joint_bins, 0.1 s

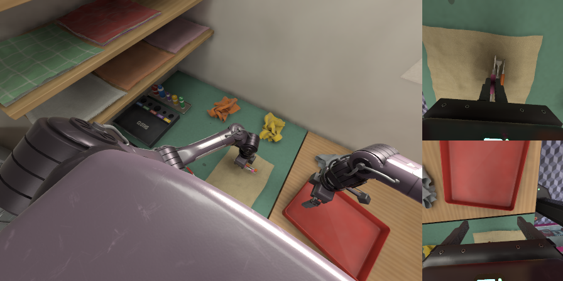R joints 84 37 -116 93 -61 -7 56, 459 -183 182, 0 0 -100, -100 0 0, 110. L joints 20 9 -28 62 -51 -69 -17, 469 101 49, 0 0 -100, 100 -1 0, 9. Torso joints 944. Base. Head 35 59. Camera 112 37 839, 41 29 -86, 57 -82 0

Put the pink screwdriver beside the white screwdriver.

128 128 128 128 128 128 128 255 129 127 124 124 133 132 126 16 128 128 128 128 128 128
